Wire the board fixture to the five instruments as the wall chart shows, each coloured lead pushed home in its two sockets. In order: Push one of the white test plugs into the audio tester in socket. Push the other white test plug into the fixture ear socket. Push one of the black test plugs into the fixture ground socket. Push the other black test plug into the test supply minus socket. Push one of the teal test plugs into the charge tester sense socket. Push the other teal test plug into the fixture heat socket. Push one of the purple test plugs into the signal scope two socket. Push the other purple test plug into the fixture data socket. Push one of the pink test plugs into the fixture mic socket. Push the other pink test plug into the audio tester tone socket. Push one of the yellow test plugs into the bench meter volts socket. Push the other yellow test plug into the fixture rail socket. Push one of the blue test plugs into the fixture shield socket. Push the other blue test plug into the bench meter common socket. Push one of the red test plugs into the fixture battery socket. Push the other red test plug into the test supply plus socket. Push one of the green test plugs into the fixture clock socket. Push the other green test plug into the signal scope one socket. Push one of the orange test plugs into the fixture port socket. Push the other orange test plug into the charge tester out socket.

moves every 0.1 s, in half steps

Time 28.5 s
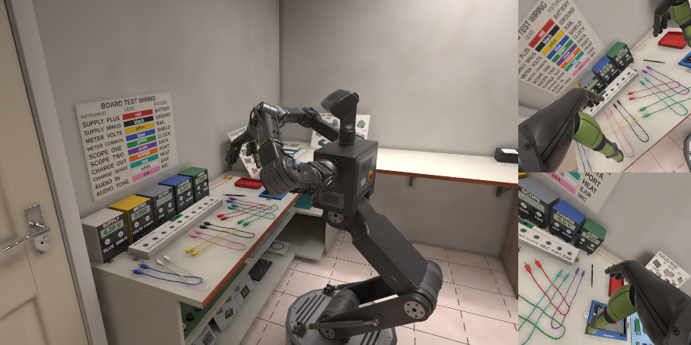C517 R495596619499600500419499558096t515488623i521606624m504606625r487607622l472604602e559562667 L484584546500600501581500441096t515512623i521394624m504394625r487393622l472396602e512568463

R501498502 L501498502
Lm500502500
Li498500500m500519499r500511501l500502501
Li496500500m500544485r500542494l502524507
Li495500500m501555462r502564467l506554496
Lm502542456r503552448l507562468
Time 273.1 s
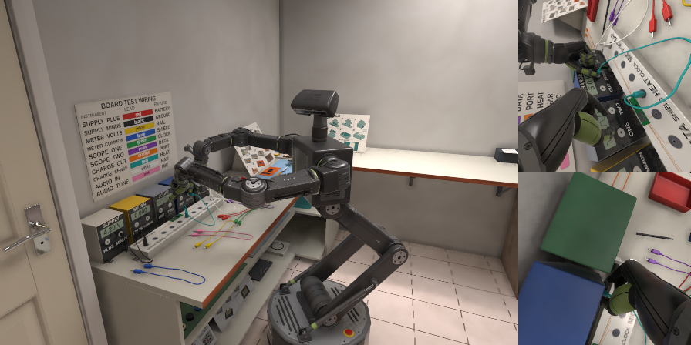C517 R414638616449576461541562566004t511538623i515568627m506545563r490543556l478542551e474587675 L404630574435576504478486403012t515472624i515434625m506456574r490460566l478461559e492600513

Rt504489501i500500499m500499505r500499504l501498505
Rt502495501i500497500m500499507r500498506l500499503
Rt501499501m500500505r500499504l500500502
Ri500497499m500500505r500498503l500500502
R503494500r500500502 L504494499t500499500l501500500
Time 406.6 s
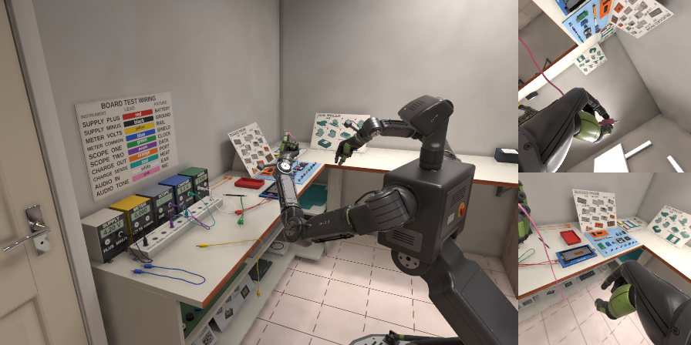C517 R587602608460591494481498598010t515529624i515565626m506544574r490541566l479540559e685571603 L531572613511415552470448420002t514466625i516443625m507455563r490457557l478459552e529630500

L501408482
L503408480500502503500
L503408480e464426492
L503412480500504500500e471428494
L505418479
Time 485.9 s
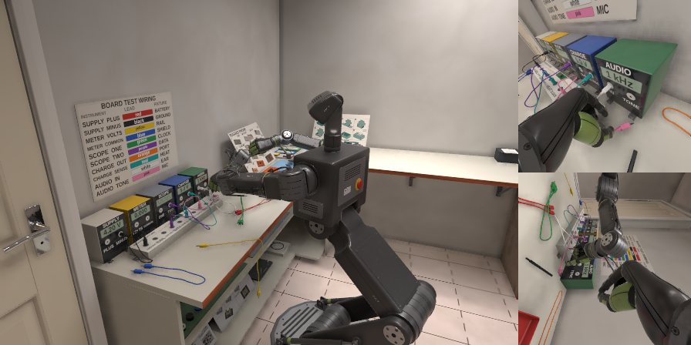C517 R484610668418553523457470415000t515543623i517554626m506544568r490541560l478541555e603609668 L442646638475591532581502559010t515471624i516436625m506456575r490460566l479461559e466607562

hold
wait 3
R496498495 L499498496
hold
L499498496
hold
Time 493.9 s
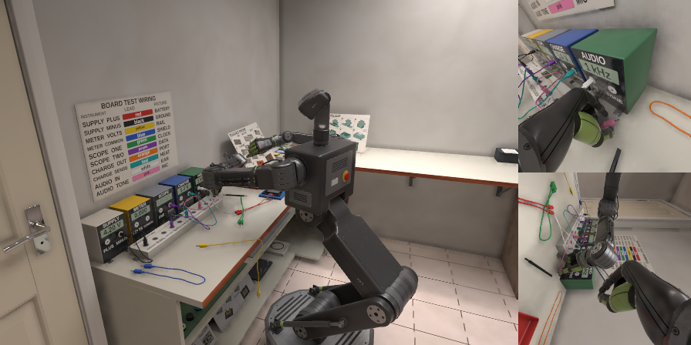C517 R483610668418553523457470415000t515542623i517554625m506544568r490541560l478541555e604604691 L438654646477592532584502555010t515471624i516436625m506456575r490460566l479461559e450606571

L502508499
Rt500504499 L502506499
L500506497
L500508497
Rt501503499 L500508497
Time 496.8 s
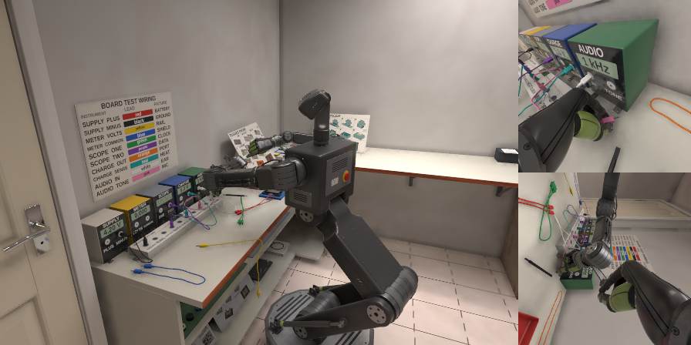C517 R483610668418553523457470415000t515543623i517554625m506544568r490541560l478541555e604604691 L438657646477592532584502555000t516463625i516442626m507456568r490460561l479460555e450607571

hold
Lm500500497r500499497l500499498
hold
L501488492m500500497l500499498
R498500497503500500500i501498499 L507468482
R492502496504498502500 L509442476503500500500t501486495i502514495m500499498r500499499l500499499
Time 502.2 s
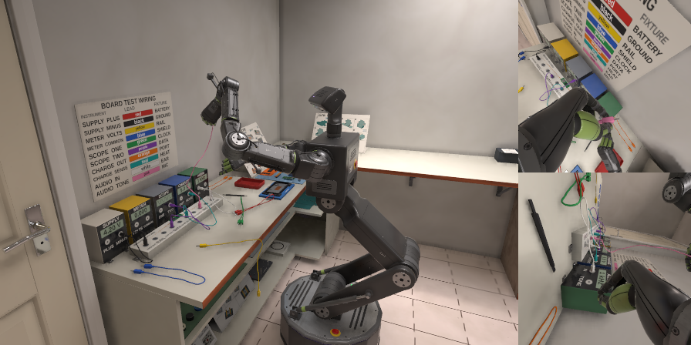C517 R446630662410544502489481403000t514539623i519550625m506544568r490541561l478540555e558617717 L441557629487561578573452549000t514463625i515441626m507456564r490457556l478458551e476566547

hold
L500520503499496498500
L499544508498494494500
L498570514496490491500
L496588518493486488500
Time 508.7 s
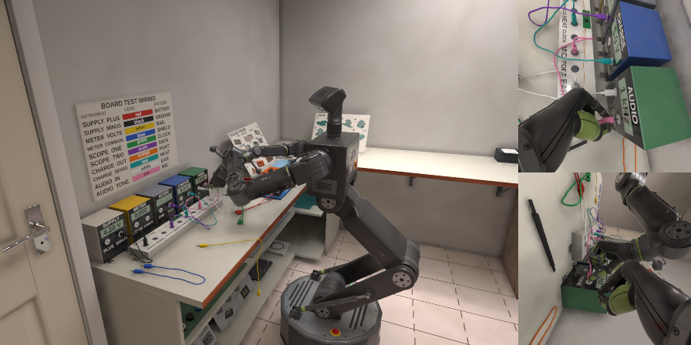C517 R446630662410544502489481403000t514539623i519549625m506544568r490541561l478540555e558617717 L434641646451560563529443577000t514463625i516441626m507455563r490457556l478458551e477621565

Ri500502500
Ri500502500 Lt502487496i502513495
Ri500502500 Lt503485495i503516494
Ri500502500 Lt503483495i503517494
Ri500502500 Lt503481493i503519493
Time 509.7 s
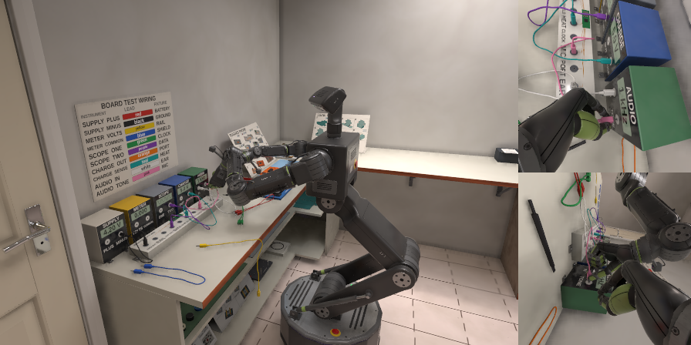C517 R446630661410544502489481403000t514539623i519549625m506544568r490541561l478540555e558617717 L433641647451560563528443577000t513460624i516441626m507455563r490458557l478458552e477621566

Ri500502500 L498494507
L496494505
L495492504
L497492502
L496494505
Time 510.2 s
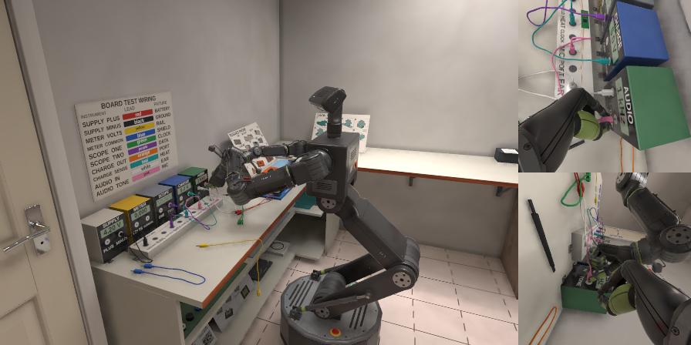C517 R446630661410544502489481403000t514539623i519549625m506544568r490541561l478540555e558617717 L432640647451561563528443577000t513460624i515440626m507455563r490457556l478458551e477621567

L496496508
L497496510
L497496510
L494494509
Rt501504499
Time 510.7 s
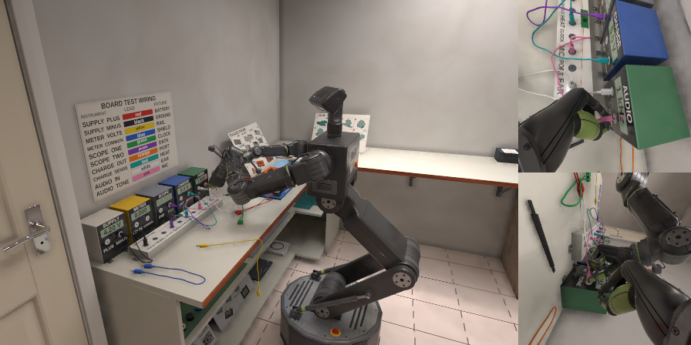C517 R446630661410544502489481403000t514539623i519549625m506544568r490541561l478540555e557617717 L432641647451561563528443577000t512459624i515439627m507455563r490457556l478458551e477621568

hold
hold
Rt500504499
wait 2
L495492511
L494492512
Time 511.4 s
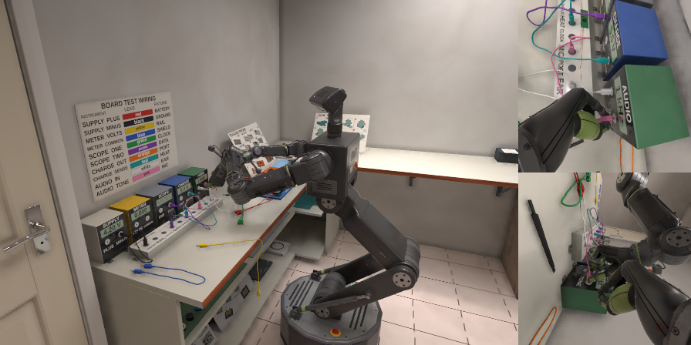C517 R446630661410544502489481403000t514539623i519550625m506544568r490541561l478540555e557617717 L432640648451561562528443577000t512458623i515438627m507455563r490457556l478458551e477620568

L492494513
Lt507467482i509544476
L493494510
L492494509
L490492507
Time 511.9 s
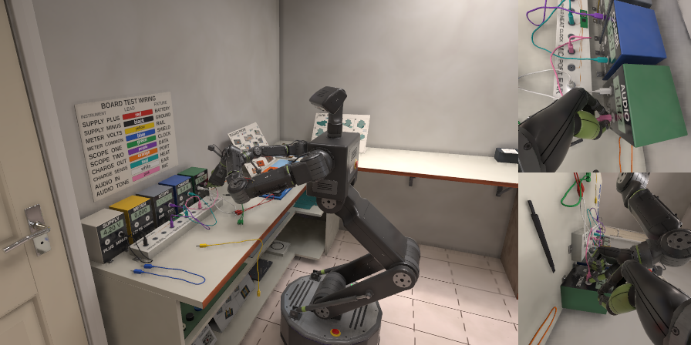C517 R446630661410544502489481403000t514539623i519550625m506544568r490541561l478540555e557617717 L432640648451561562528443577000t512456623i515436627m507455563r490457556l478458551e477620569

L492492509
Lt508470483
L493494510504502502500
hold
Ri500502500 Lt509469482
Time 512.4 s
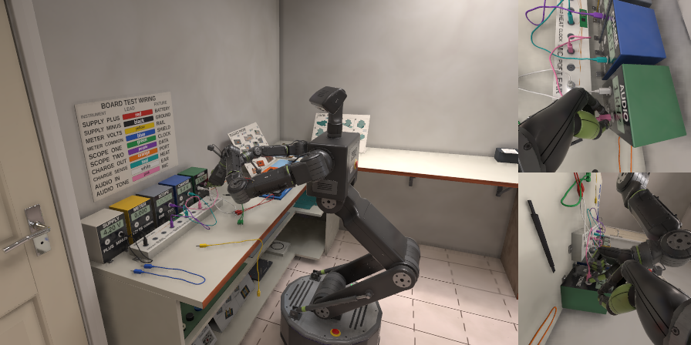C517 R446630661410544502489481403000t514539623i519550625m506544568r490541561l478540555e557617717 L431640648452561563528443577000t511455622i515435627m507455563r490457556l478458551e477620569

Ri500502500
Ri500502500
Ri500502500
Rt500503499i500502500
Ri500502500
Ri500502500
Ri500502500
Ri500502500
Ri500502500
Ri500502500
Ri500502500
Ri500502500
Ri500502500 L495494514
Ri500502500 L495492516
Ri500502500 L495492516
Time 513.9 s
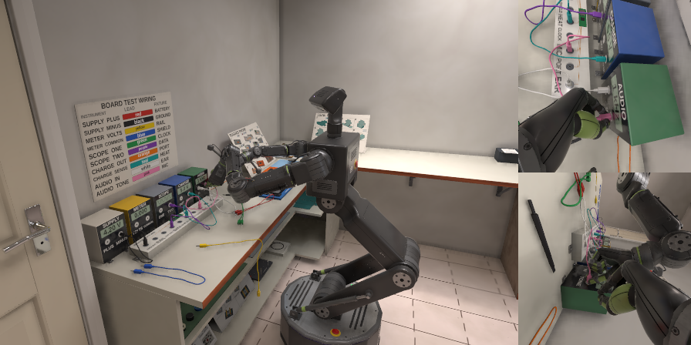C517 R446630661410544502489481403000t514539623i519550625m506544568r490541561l478540555e557617717 L431640649451561563528443577000t513454622i515435627m507455563r490457556l478458551e477620570

Ri500502500
Ri500502500 L497494510
Ri500502500 L496492508
Ri500502500 L496490508
Ri500502500 L496490508
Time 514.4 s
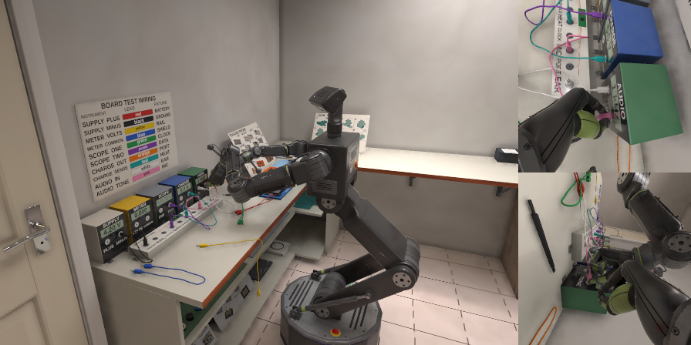C517 R446630661410544502489481403000t514539623i519550625m506544568r490541561l478540555e557617717 L431639650452561563528443577000t514452621i514433627m507455563r490457556l478458551e477620570

Ri500502500 L497490510
Ri500502500
Ri500502500 L497492510
Ri500502500
Ri500502500
Ri500502500
Ri500502500
Ri500502500
Ri500502500
Ri500502500
Ri500502500
Ri500502500
Ri500502500
Ri500502500
Ri500502500
Ri500502500 Lt506473484i510548476
Ri500502500 L501494504t504483490i507539483m500500502r500501502l500501501
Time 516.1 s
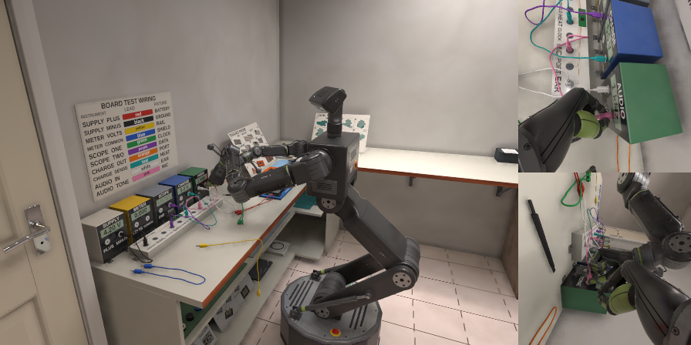C517 R446630661410544502489481403000t514539623i519550625m506544568r490541561l478540555e557617717 L431639650452561563528443577000t514452621i514432627m507455563r490457556l478458551e477620570

Ri500502500 L503496500t502503500i503519494m499501504r500501503l501503503
Ri500502500 L504496499t501518503i501503498m500503508r500502508l501502507
Ri500502500 L506496501t501519503i500500498m500501508r500502507
Ri500502500 L507494502t501519502m500500506l500500504
Ri500502500 Lt500508501m499499503r500501503l500500502
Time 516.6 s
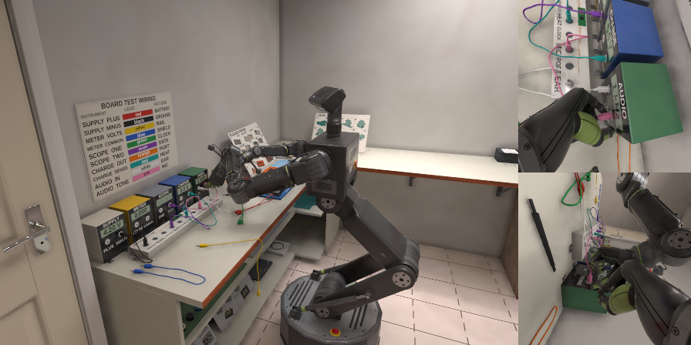C517 R446630662410544502489481403000t514539623i519550625m506544568r490541561l478540555e558617717 L431639650452560564529442576015t515474625i515431626m507456573r490460564l479461558e477620569

Ri500502500 Lt500501500i501504499m499500502
Ri500502500 Ll500500501
Ri500502500 Li501506499m500500501
Ri500502500 Lt500499500
R504494499i500502500 L503494498t500499500i500504499
R513484501i500502500 L508480491t500493498i501508498m500500499r500500499
R524470499i500502500 L514462485t501485496i502516496m500500497r500500497l501500497
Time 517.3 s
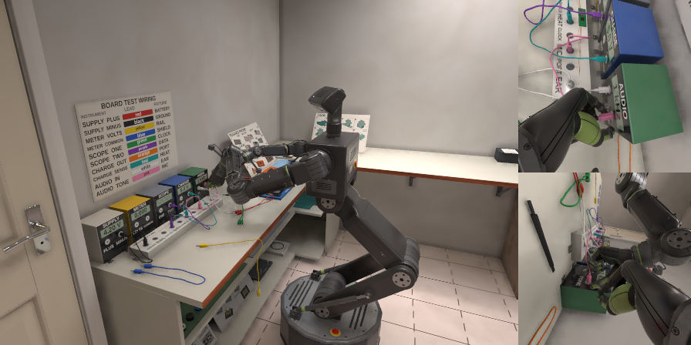C517 R446630662410544501489481403000t514539623i519550625m506544568r490541561l478540555e558616718 L432639649452560564529442576014t515472624i515431626m506457574r490460566l478461559e477620568

R536454501i500502500 L517438480t502479493i504524492
R542444504i500502500 L518420477498502501500t502482494i503524492m500500497r500500497
R538452512503498498500i500502500 L505416479495510504500t499512503i498491503m500500502r500500502l500500502
R527464517504496495500i500502500 L491416487491518504500r500500502l500500502e485448493
R514482522505496494500i500502500 L474422499485522506500e486438505
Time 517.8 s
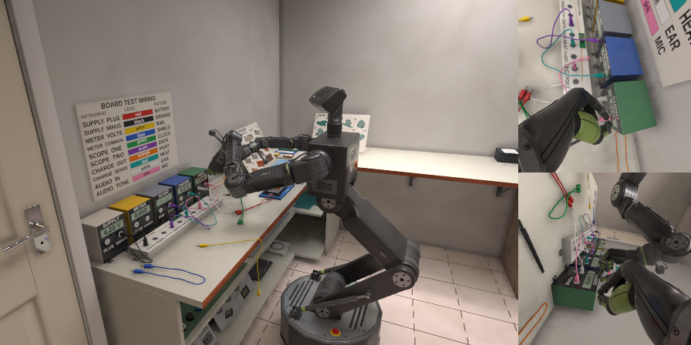C517 R456617664411545501490482402000t514539623i519550625m506544568r490541561l478540555e564609724 L434618644455561565536445576003t516466623i516440624m506457573r490460565l479461558e474611566

R503498525505496494500i500502500 L464432512480522507500m500500502r500500502l500500501e491438519
R497504520504496495500i500502500 L472456513484516505500m500500501
R497504510502498496500i500502500 L484476509487508502500
R500502503i500502500 L494490502
Ri500502500
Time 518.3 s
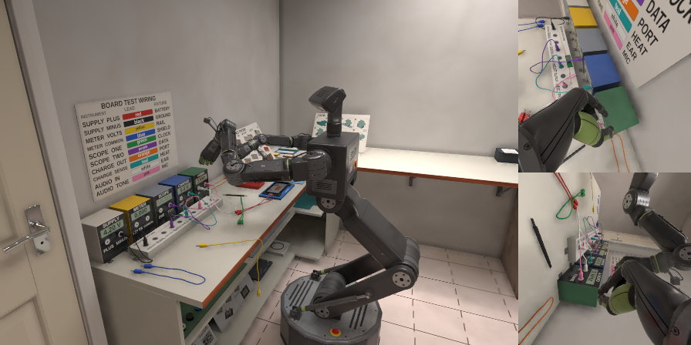C517 R456618668413549500492486401000t514539623i519550625m506544568r490541561l478540555e565609724 L427609646460568561547458578010t515471624i515436625m506456574r490460566l479461559e472600570

Ri500502500
Ri500502500
Ri500502500
Ri500502500
Ri500502500
R500498497i500502500
Ri500502500
Ri500502500
Ri500502500
Ri500502500
Ri500502500 B499500503
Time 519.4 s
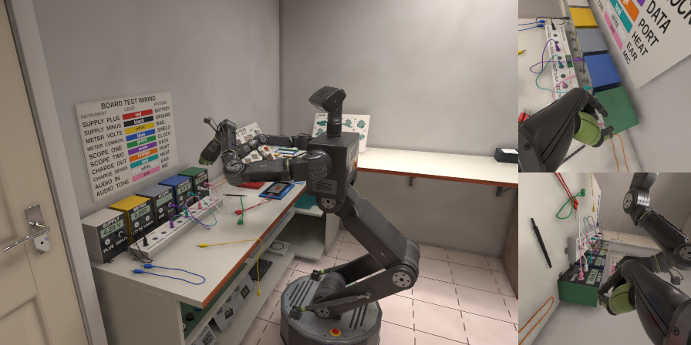C517 R456618668413549500491486401000t514539623i519550625m506544568r490541561l478540555e564609724 L427609646460568561546457578010t515471624i515436625m506456574r490460566l479461559e472600570

Ri500502500 B497499512
Ri500502500 B495499525
Ri500502500 B492498538
Ri500502500 B490498549
Ri500502500 B488497559
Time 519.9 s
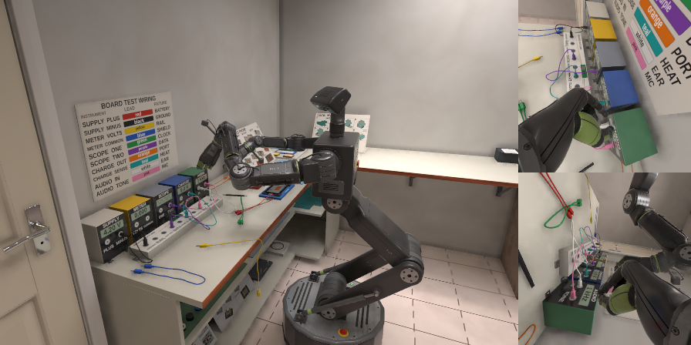C517 R452618650413549489505485401000t514539623i519550625m506544568r490541561l478540555e554609720 L427609624452568555536457583010t515471624i515436625m506456574r490460566l479461559e480600557

Ri500502500 B486496566
Ri500502500 B484496571
Ri500502500 B484496574
Ri500502500 B484496575
Ri500502500 B485496571
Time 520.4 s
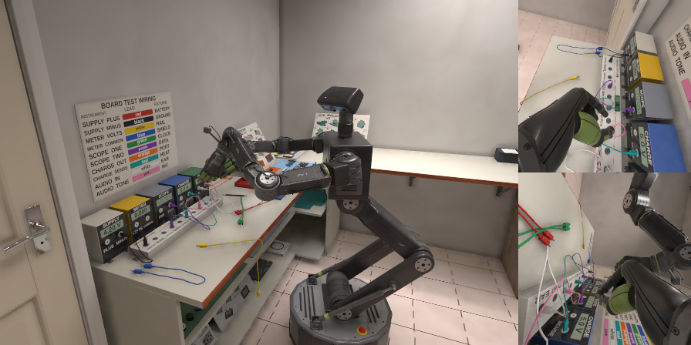C517 R452618610420549466532486406000t514539623i519550625m506544568r490541561l478540555e532609706 L435608578439568540512457590010t515471624i515436625m506456574r490460566l479461559e504600530

Ri500502500 B486496567
Ri500502500 B488496560
Ri500502500 B489497551
Ri500502500 B491498540
Ri500502500 B494499528
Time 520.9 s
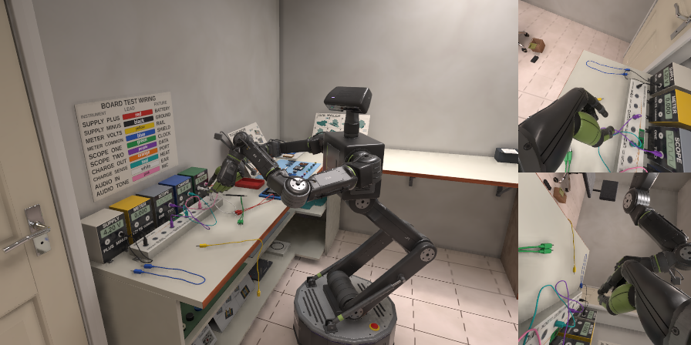C517 R459618583428549451549486414000t514539623i519550625m506544568r490541561l478540555e517609692 L449608549432568528494457590010t515471624i515436625m506456574r490460566l479461559e528600513

Ri500502500 B497499515
Ri500502500
Ri500502500
Ri500502500
Ri500502500
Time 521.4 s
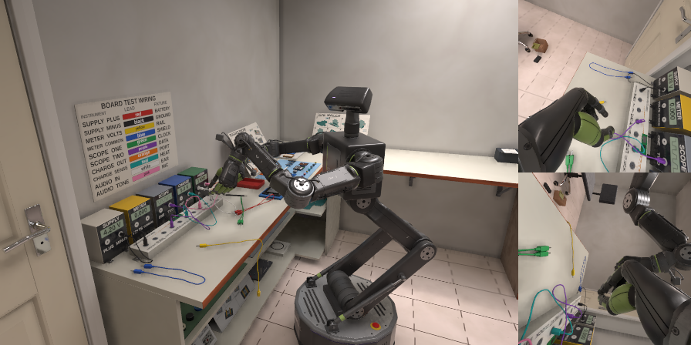C517 R460619581429549449551486415000t514539623i519550625m506544568r490541561l478540555e516609690 L450609547432568526492457590010t515471624i515436625m506456574r490460566l479461559e531600512

R504496499501500502500i500502500
hold
hold
hold
L504514485492502496500
L505532469485504489500
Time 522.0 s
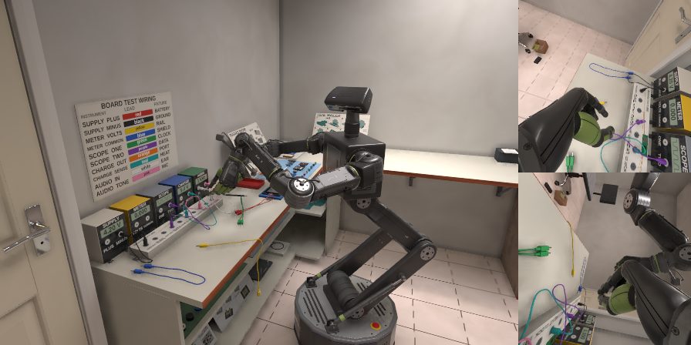C517 R460618581429549450551486415000t514539623i519550625m506544568r490541561l478540555e516608690 L450610546433570525492460591010t515471624i515436625m506456574r490460566l479461559e531601511

L507554452475506483500
L507570442469506478500
L504580445467504475500
L503580453467502472500e499510506
L504584465470502472500e495512514
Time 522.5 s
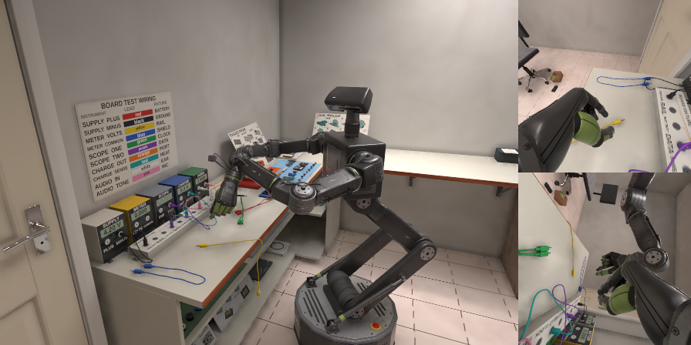C517 R460618581429549450551486415000t514539623i519550625m506544568r490541561l478540555e516608690 L451630531450587506491488599010t515471624i515436625m506456574r490460566l479461559e533604509

L501584474475502479500e493522520
L502568486485502489500e495520514
L502542496495500496500e500518507
L503518498
hold
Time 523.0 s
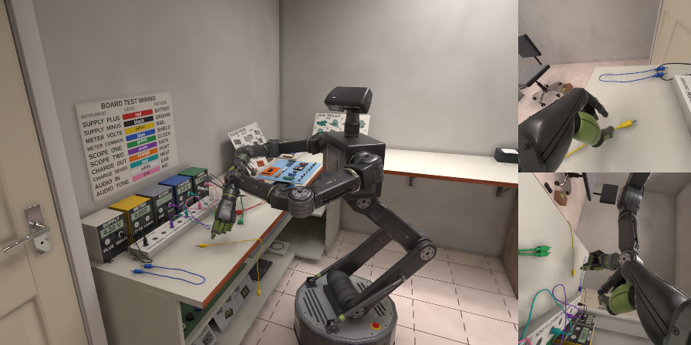C517 R460618581429549450551486415000t514539623i519550625m506544568r490541561l478540555e516608690 L452646527460591495492502600010t515471624i515436625m506456574r490460566l479461559e533609511

hold
hold
hold
L488504501500502500500
L476510501
L461520501500504500500
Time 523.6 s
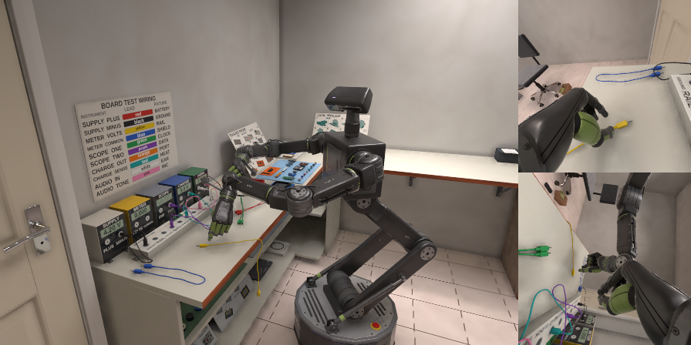C517 R460618581429549450551486415000t514539623i519550625m506544568r490541561l478540555e516608690 L448648527460591495493502600010t515471624i515436625m506456574r490460566l479461559e532609514

Ri500501500 L454526501500506500500
L470526502
L488520501
hold
Ri500502500
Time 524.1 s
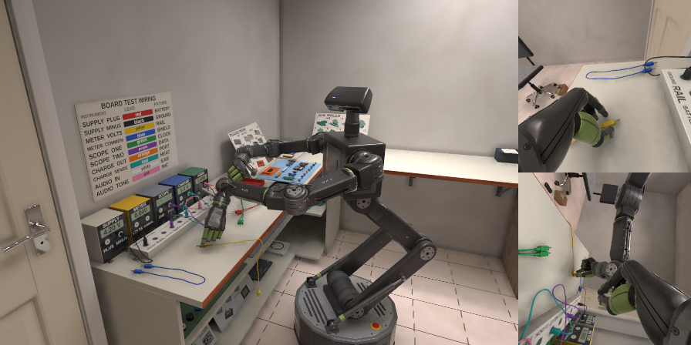C517 R460618581429549450551486415000t514539623i519549625m506544568r490541561l478540555e516608690 L442653527460592496495502600010t515471624i515436625m506456574r490460566l479461559e529611520

Ri500502500 L503498500
Ri500502500
Ri500502500
Ri500502500
Ri500502500
Ri500502500
Ri500502500
Ri500502500 L502500499
Ri500502500 L502504499
Ri500502500 L503506500
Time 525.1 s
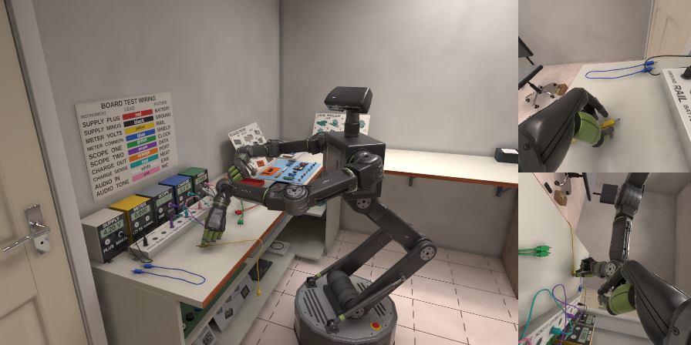C517 R460618581429549450551486415000t514539623i519550625m506544568r490541561l478540555e516608690 L442654527460591496495502600010t515471624i515436625m506456574r490460566l479461559e529611520

Ri500502500 L503506500
Ri500502500 L503506500
Ri500502500 L502506499
Ri500502500 L502506499
Ri500502500 L502508499
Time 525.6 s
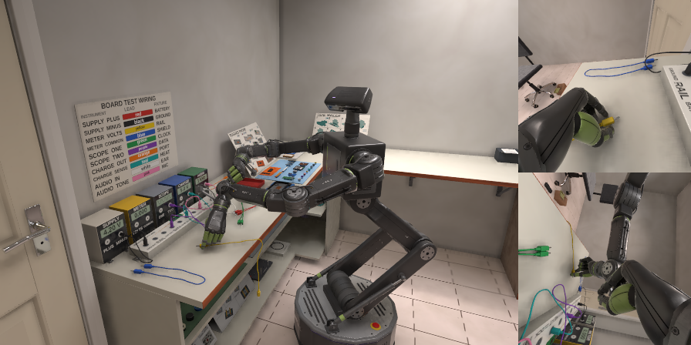C517 R460618581429549450551486415000t514539623i519550625m506544568r490541561l478540555e516608690 L442656527460591496495502600010t515471624i515436625m506456574r490460566l479461559e529612520

Ri500502500 L503508500
Ri500502500 L502498499
Ri500502500 Lt499500501
Ri500502500 L502498499
Ri500502500
Ri500502500
